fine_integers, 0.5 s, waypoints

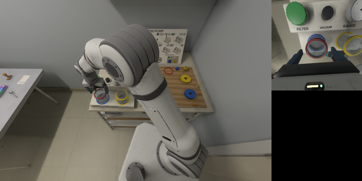R 245 529 136, 0 -1 -100, 33 -95 1, 100. Base. Head 20 57. Camera -11 174 717, 51 19 -84, 35 -94 0
24475,52917,13606,30877,5186,-40,9972,0,0,0,3525,10023

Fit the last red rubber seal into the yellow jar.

30646,47590,17230,30873,5181,-46,9972,-3,2,1,3518,10021
